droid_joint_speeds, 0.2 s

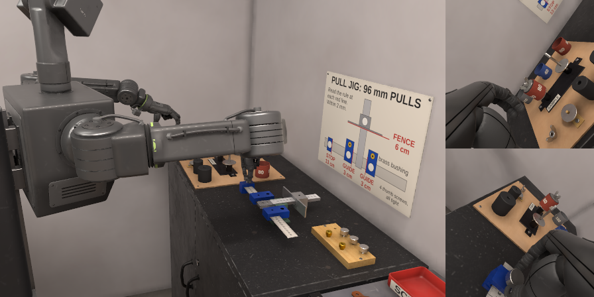R joints 93 23 -109 75 117 -40 -32, 585 -6 81, 0 0 -100, 31 95 0, 9, tips 12 24 105, 13 54 105, 6 38 59, -8 34 53, -18 34 47. L joints 100 90 -104 118 61 -37 18, 513 380 161, 32 12 -94, -90 36 -26, 53, tips 12 -6 104, 20 -72 105, 5 -72 106, -8 -34 56, -18 -33 50. Torso joints 768. Base. Camera -132 -866 561, 55 77 -33, 81 -58 2

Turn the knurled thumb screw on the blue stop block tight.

[0.00, 0.00, 0.00, 0.00, 0.00, 0.00, 0.00, 0.82, 0.002, -0.024, 0.002, -0.005, 0.021, 0.001, 0.000, 0.000, 0.000, 0.000, 0.000, 0.000, 0.000, 0.000, 0.000, 0.00, 0.00, 0.00, 0.00, 0.00, 0.00, 0.00, 0.34, 0.000, 0.000, 0.000, 0.000, 0.000, 0.000, 0.000, 0.000, 0.000, 0.000, 0.000, 0.000, 0.000, 0.000, 0.000, 0.000, 0.000, 0.000, 0.00]
